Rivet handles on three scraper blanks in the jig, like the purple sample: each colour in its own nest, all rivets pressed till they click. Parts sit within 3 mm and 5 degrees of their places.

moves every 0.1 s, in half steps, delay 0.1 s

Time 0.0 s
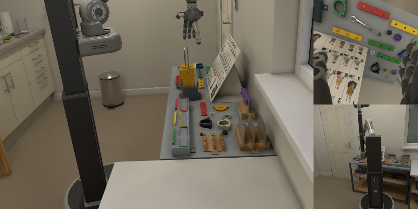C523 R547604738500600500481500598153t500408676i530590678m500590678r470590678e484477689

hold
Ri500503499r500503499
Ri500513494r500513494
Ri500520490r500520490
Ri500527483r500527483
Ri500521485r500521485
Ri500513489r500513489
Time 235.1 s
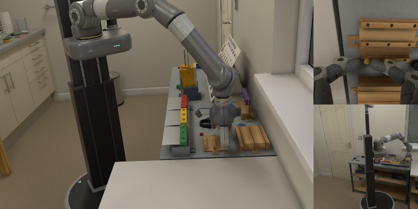C523 R549664527500600502512498599015t500479658i530625657m500518660r470625657e491531575

hold
Rt500504500m500496500
Rt500505500m500495500
Rt500505500m500495500
Rt500504500m500498500
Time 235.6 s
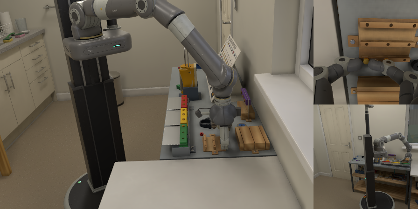C523 R549664527501600502513498599009t500483658i530625657m500514660r470625657e491531575

Rt500504500m500501500
Rt500501500m500501500
R500500500t500500499i500499501m500496498r500499501
Rt500501498i500495504m500493497r500495504
R500498500i500492507r500492507
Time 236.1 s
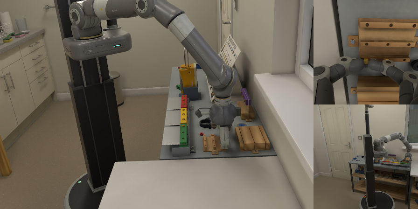C523 R549664527500600502513498599006t500485658i530624658m500514660r470624658e491531575

R500492500i500492506r500492506
R498482500i500492506r500492506
R494466500500502500500i500493505m500495498r500493505
R484452503500506500500t500503498i500492505r500492505
R464438508500512500500i500493505r500493505e489422511
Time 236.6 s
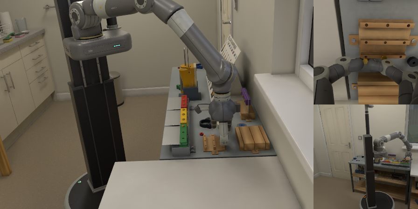C523 R548658527501600502514498599006t500484658i530612667m500513660r470612667e490527575

R445428512500520502500i500494504r500494504e483406517
R431432518500528502500i500495503r500495503e475404518
R427446523500532502500i500498501r500498501e473412522
R432464526500534502500
R440480528500536502500i500498501r500499500
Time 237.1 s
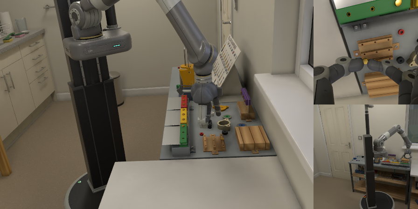C523 R532641532501600501537499593006t500484658i530604672m500513660r470604672e485503580

R444494528500538502500
R446506526500536502500r500498501
R445522524500534502500i500498501r500497501
R449536521500532502500
R463538514500524500500
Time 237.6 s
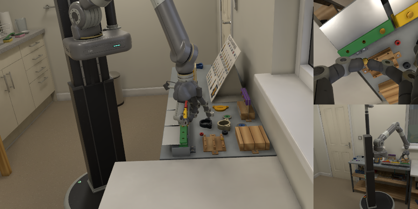C523 R516643539500600500566500575006t500484658i530602673m500513660r470601673e482493584

R477534510500514500500
R488520505
hold
R500500500500500500500
R500500500
R500502500
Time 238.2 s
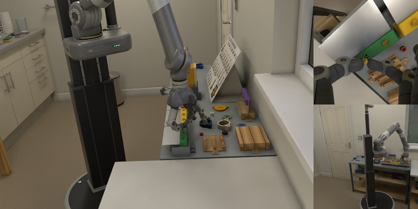C523 R512649541500600500573500568006t500484658i530601673m500513660r470600673e482495582

R502510502
R502520504498500502500
R500518502
R500512500
hold
